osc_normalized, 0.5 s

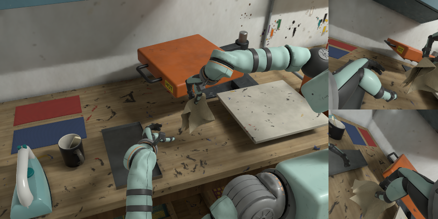R 503 200 218, 0 0 -100, 95 31 0, 4, tips 12 27 104, 18 42 106, 4 43 105. L 458 316 139, 31 -86 -40, -94 -34 0, 60, tips 13 -3 105, 18 -76 106, 3 -76 105. Camera -271 556 832, 75 -24 -61, -32 -95 -1

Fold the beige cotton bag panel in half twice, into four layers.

[0.026, 0.002, 0.001, 0.005, -0.001, -0.218, 0.98, 0.000, 0.000, 0.000, 0.000, 0.000, 0.000, 0.000, 0.000, 0.000, 0.045, -0.184, -0.024, -0.159, -0.075, 0.227, -0.49, 0.000, 0.000, 0.000, 0.000, 0.000, 0.000, 0.000, 0.000, 0.000]
